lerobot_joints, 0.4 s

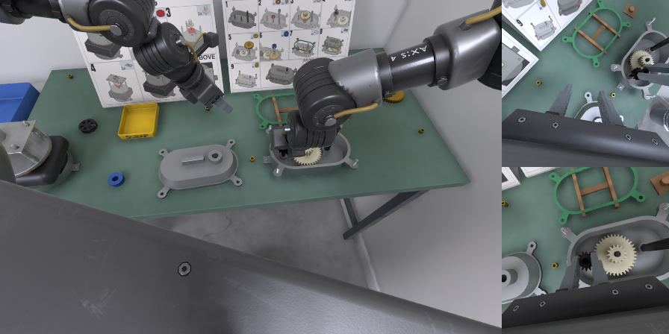R joints 100 -2 -115 111 -63 -28 0, 495 25 86, 45 17 -87, 36 -93 0, 21. L joints 104 47 -110 123 -52 -14 -58, 527 212 155, 38 -32 -87, -64 -77 0, 48. Torso joints 762. Base. Head 16 60. Camera 115 18 591, 48 14 -87, 27 -96 0
{"right_j1.pos": 100.0, "right_j2.pos": -2.3, "right_j3.pos": -114.7, "right_j4.pos": 110.7, "right_j5.pos": -63.0, "right_j6.pos": -28.1, "right_j7.pos": -0.4, "right_grip.pos": 19, "left_j1.pos": 104.5, "left_j2.pos": 47.2, "left_j3.pos": -109.9, "left_j4.pos": 123.2, "left_j5.pos": -52.2, "left_j6.pos": -13.5, "left_j7.pos": -57.7, "left_grip.pos": 43, "t1.pos": 762.2, "forward.pos": 0.0, "left.pos": 0.0, "turn_left.pos": 0.0, "pan.pos": 15.7, "tilt.pos": 59.9}

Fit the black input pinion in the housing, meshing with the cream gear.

{"right_j1.pos": 96.5, "right_j2.pos": -2.6, "right_j3.pos": -116.6, "right_j4.pos": 108.6, "right_j5.pos": -61.3, "right_j6.pos": -31.0, "right_j7.pos": -2.6, "right_grip.pos": 0, "left_j1.pos": 104.5, "left_j2.pos": 47.2, "left_j3.pos": -109.9, "left_j4.pos": 123.2, "left_j5.pos": -52.2, "left_j6.pos": -13.6, "left_j7.pos": -57.7, "left_grip.pos": 43, "t1.pos": 762.2, "forward.pos": 0.1, "left.pos": 0.0, "turn_left.pos": 0.0, "pan.pos": 15.7, "tilt.pos": 59.9}
